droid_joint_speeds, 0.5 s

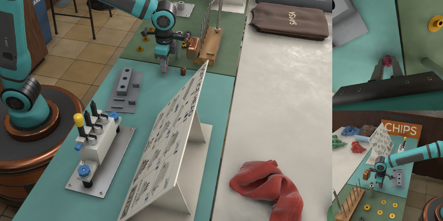R joints -17 8 105 0 67 11, 688 187 824, 0 0 -100, -10 99 0, 22. Camera 1051 -753 1572, -25 67 -70, 93 36 0

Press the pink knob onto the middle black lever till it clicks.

[0.05, -0.07, -0.12, 0.00, 0.19, -0.05, 1.00]
